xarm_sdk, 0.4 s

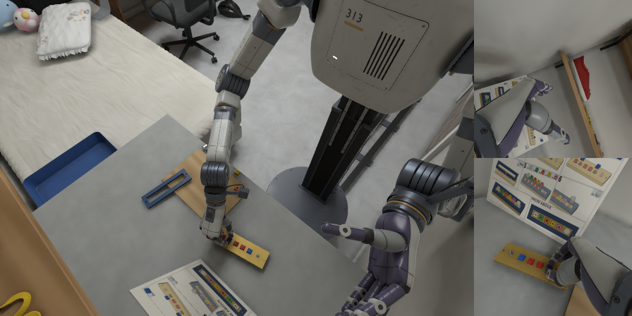R 528 -54 812, -9 39 -92, 97 24 1, 2, tips 15 33 125, 16 57 126, 6 45 64, -10 43 57, -22 41 52. L 525 191 1257, 79 -59 14, -61 -75 26, 96, tips 15 12 123, 21 -106 124, 4 -106 125, -13 -107 122, -28 -104 102. Base. Camera 652 135 1642, -37 -38 -85, -68 73 -3
right.set_servo_cartesian([528.1, -54.1, 812.2, 179.3, -23.7, 103.9])
right.set_gripper_position(22)
right.move_thumb(15.5, 33.3, 124.5)
right.move_index(15.9, 56.6, 125.7)
right.move_middle(6.1, 45.0, 63.6)
right.move_ring(-9.9, 43.2, 56.6)
right.move_little(-21.9, 41.4, 51.7)
left.set_servo_cartesian([524.9, 191.3, 1257.2, 61.9, -72.6, 80.3])
left.set_gripper_position(850)
left.move_thumb(15.0, 12.0, 123.1)
left.move_index(21.1, -105.6, 124.2)
left.move_middle(4.0, -106.2, 125.3)
left.move_ring(-12.6, -106.9, 121.5)
left.move_little(-28.2, -104.4, 102.2)
base.move(0.0, 0.0, 0.0)

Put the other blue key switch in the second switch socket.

right.set_gripper_position(38)
right.move_thumb(15.2, 31.3, 124.6)
right.move_index(15.9, 58.9, 125.9)
right.move_middle(6.1, 45.0, 64.4)
right.move_ring(-9.9, 43.3, 56.5)
right.move_little(-21.4, 41.6, 52.2)
left.set_servo_cartesian([525.5, 191.4, 1257.0, 61.8, -72.6, 80.3])
base.move(-0.1, 0.0, 0.0)
